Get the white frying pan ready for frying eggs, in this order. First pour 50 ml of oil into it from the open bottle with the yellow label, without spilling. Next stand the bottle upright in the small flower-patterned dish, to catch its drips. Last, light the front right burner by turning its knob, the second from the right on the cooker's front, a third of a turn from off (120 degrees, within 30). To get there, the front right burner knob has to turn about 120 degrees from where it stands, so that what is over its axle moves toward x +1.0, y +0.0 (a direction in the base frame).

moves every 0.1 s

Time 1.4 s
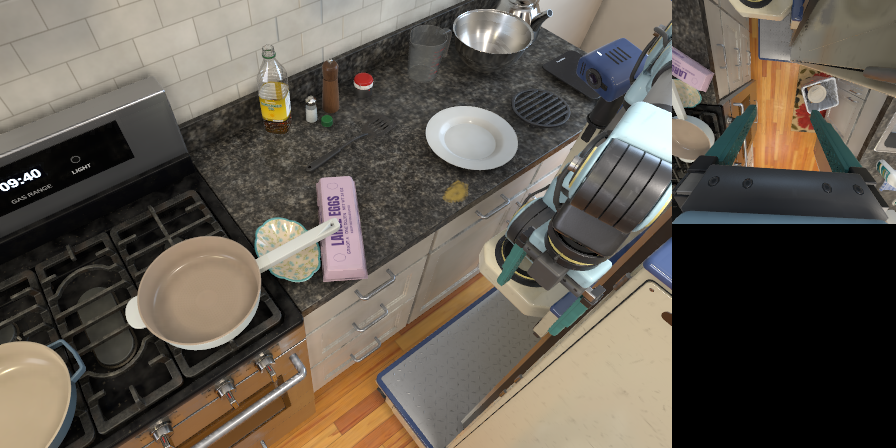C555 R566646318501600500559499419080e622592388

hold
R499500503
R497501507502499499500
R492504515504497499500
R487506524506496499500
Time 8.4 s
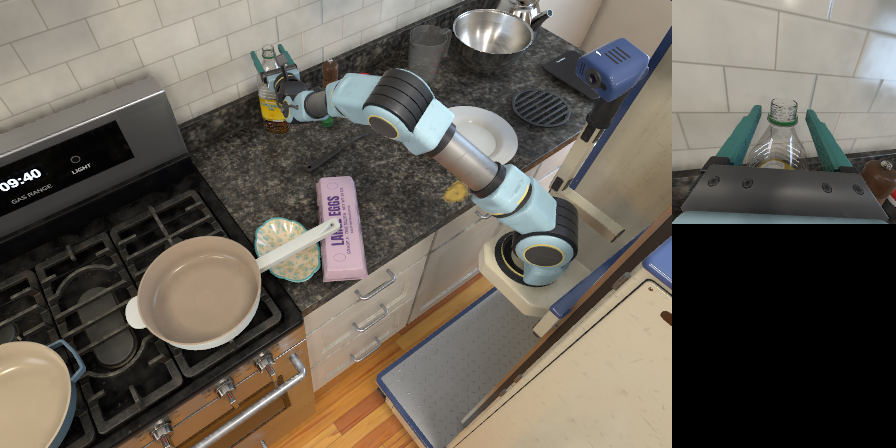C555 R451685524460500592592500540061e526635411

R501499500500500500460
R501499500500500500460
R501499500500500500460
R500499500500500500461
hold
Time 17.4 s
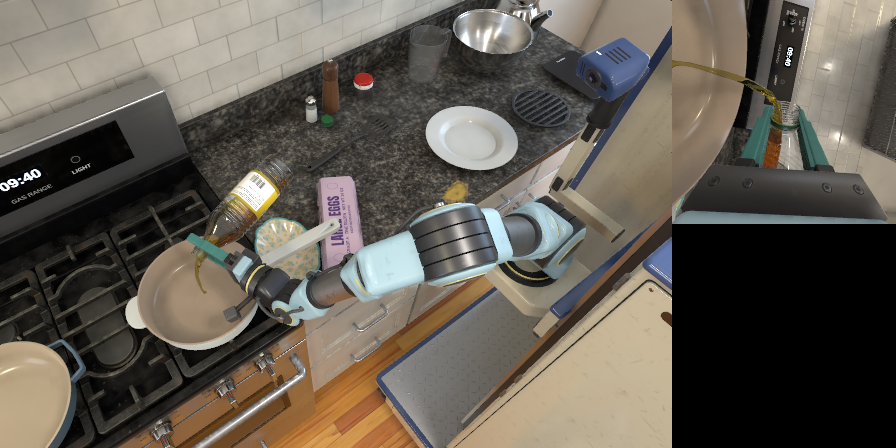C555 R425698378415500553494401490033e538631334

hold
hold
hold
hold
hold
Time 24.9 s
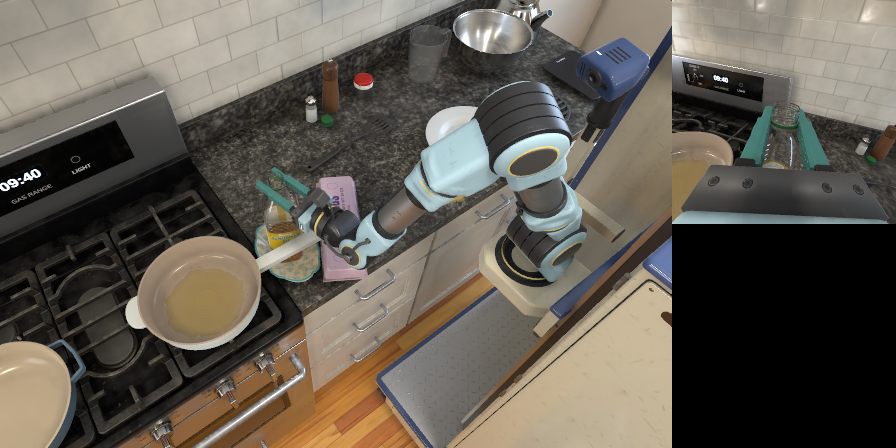C555 R462679406424499565565494576033e558603361

R499504499
R500504500
R501504500
R501504500
R501504501
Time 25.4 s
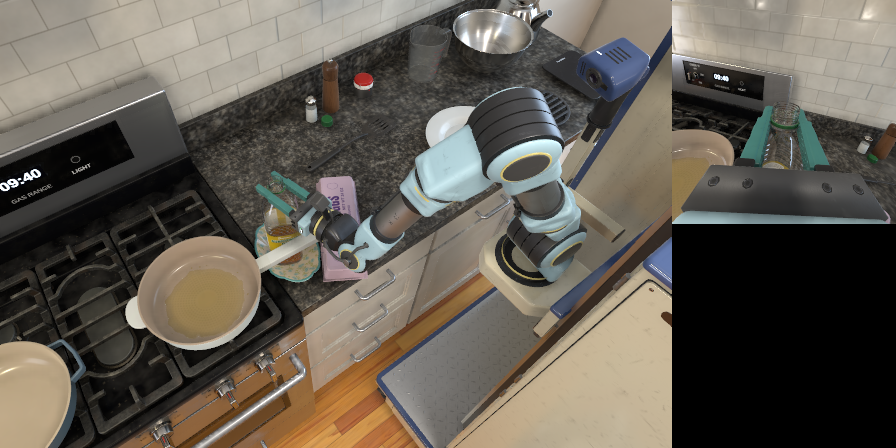C555 R462681405424499565565494576033e556605360

R501499501
hold
hold
hold
hold
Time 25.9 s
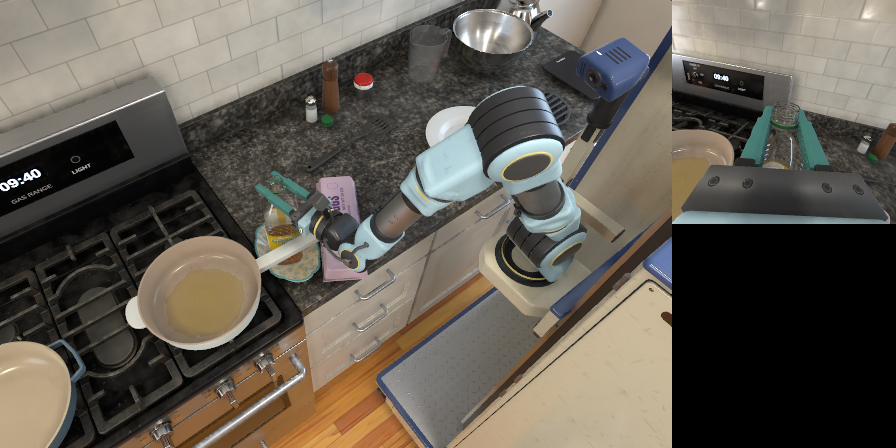C555 R462681405424499565565494576033e557604360

hold
R500499501500500500536
hold
hold
hold
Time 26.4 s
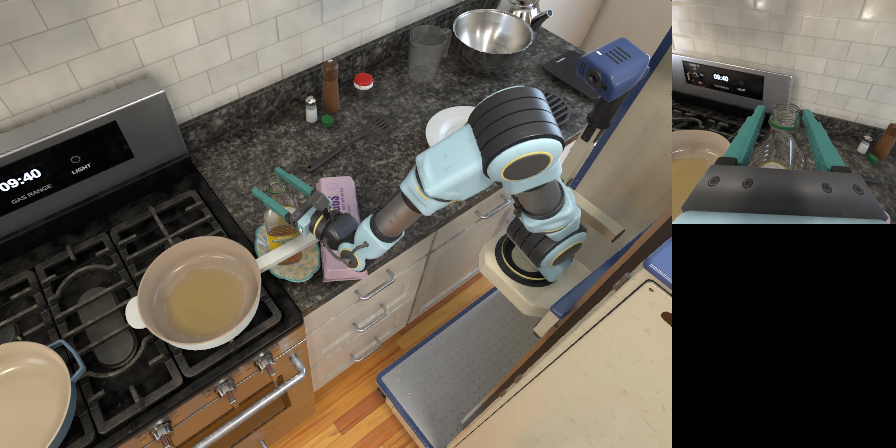C555 R462681406424499565565494576060e557604360

hold
hold
hold
hold
R504499497
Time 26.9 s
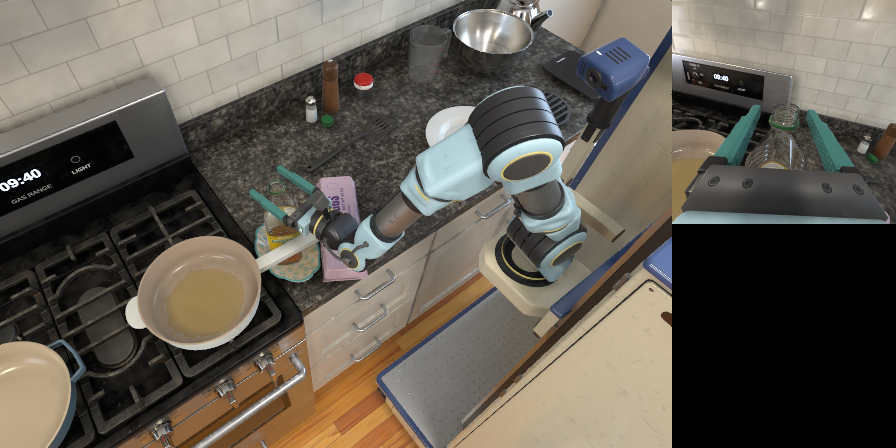C555 R462681405424499565565494576069e557604360

R508498494
R513497490499501500500
R518496486499502501500
R524495481498502502500
R527495476497502502500
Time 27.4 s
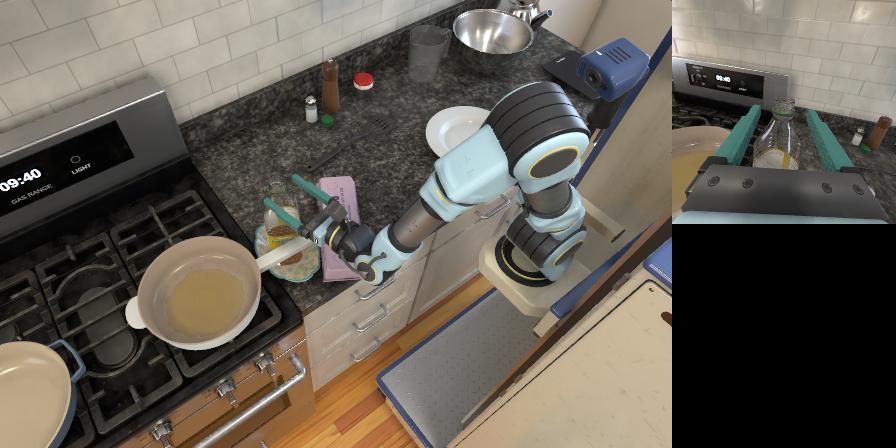C555 R472679397425499566566497575069e562602359

R526495472494502504500
R521495469491502508500
R513496465487502512500
R506498462484502515500e500503490
R500499459481501518500e493506490
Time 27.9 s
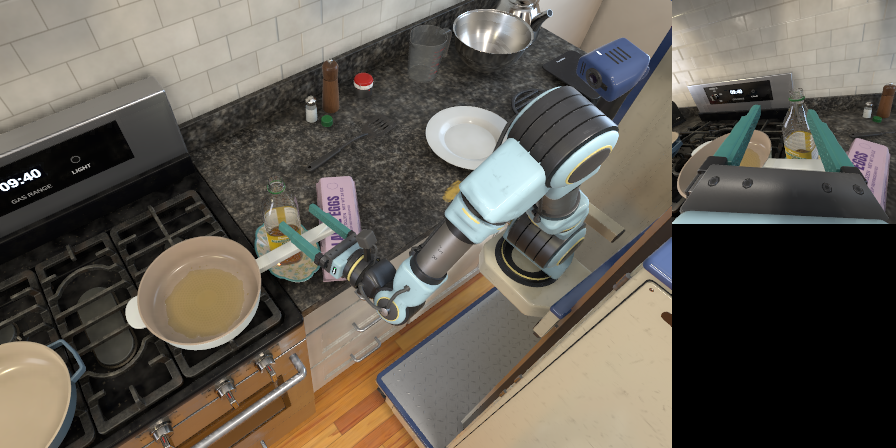C555 R480678380427500569567523571069e568600354

R495500457478500521500
R493500456477500522500
R494500457477500522500e487510488
R493503458477500522500e484513488
R492508462478500522500
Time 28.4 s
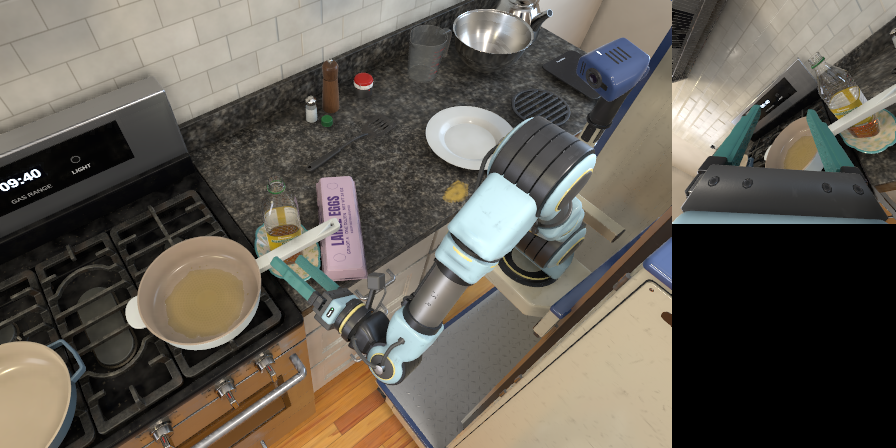C555 R476679354428500570543578545069e562606347

R491517464478500522500
R490525469477500522500
R489533473477500523500
R488539476478500523500
R488543477478500523500
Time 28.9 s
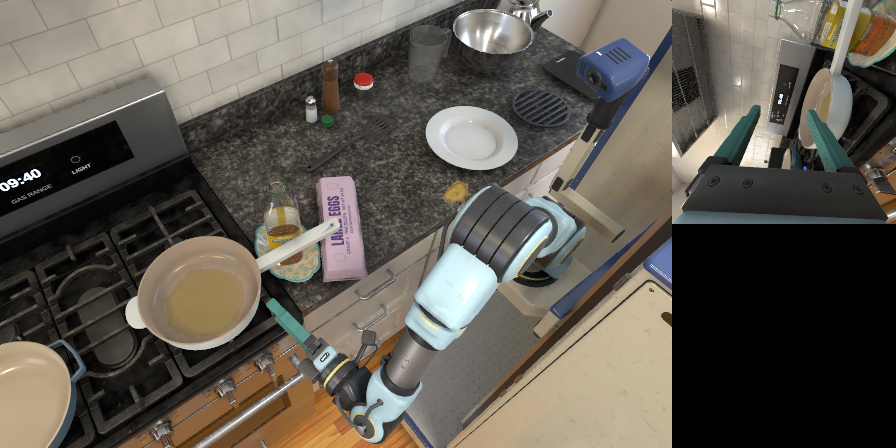C555 R470697338429499571504600506069e550621332

R488544478478500523500
R488544479478500523500
R488544479478500523500e480543479
R488544478478500523500e482545481
R487544478478499523500e485546482
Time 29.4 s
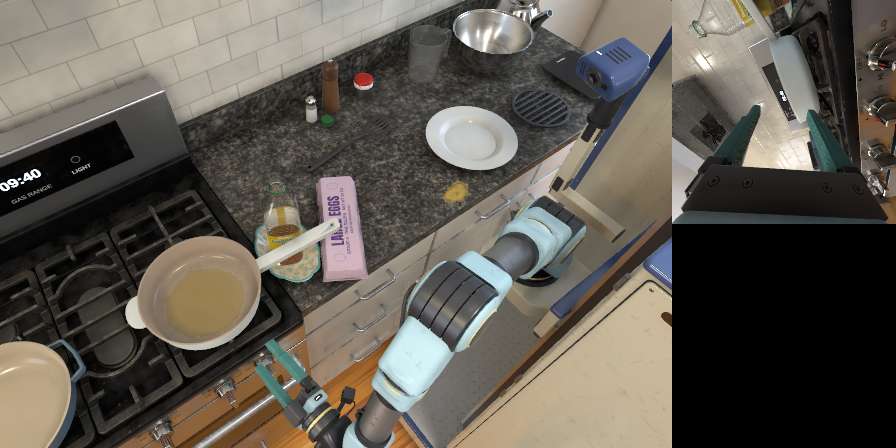C555 R463722326431498573461586466069e539645319

R488543478478499523500
R488544478477500523500
R488544478477500522500
R488543479478499522500
R488543479479499522500
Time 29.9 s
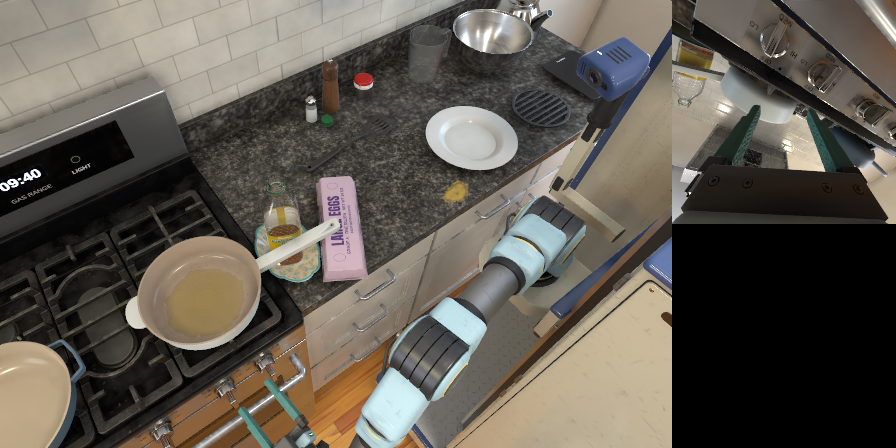C555 R456746313433499574432540439069e534673310

R489541479479499521500e497556493
R490534482482499518500
R492527487486500515500
R495518491490500510500
R497511495494499506500
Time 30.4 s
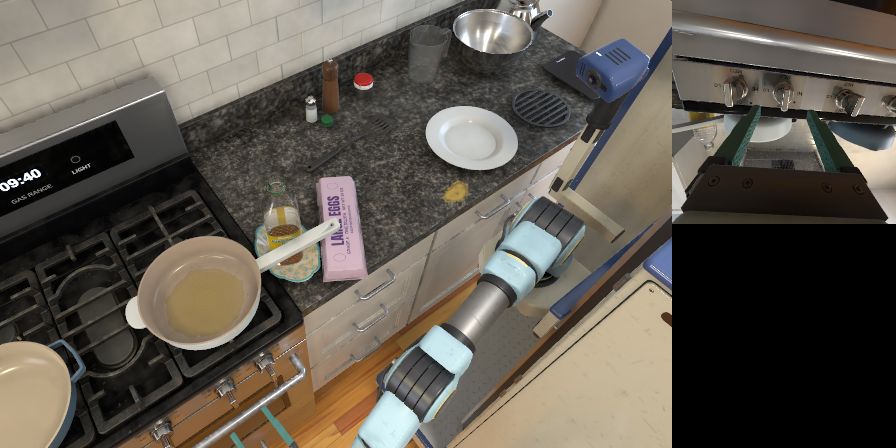C555 R452762305434500575425502434069e535699308

R499504497
hold
hold
hold
R497499504500500500468
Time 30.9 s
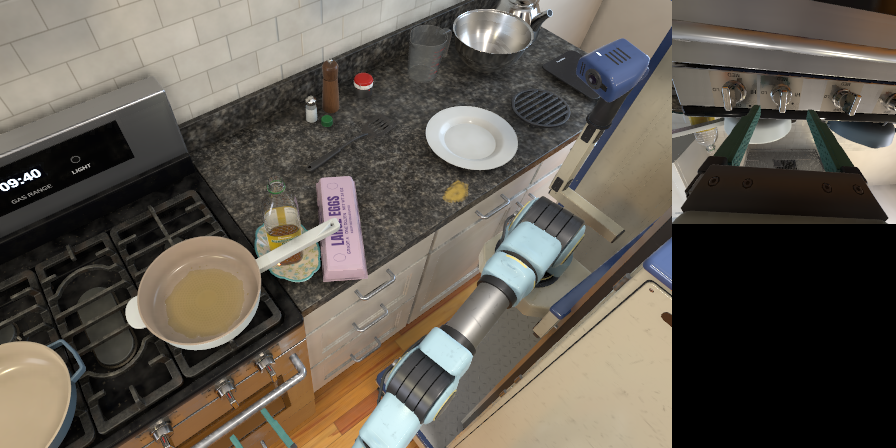C555 R452763305433500574426501433069e535701308

R494499508
R489498514
R486498519
R485498521
R486498519
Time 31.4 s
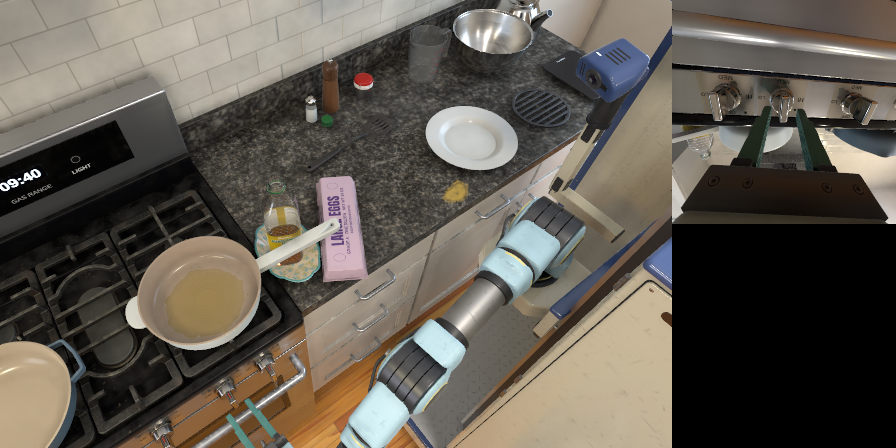C555 R445763314433500574426500433037e532699311

R487498516
R489499512
R493499509
R496499506
hold
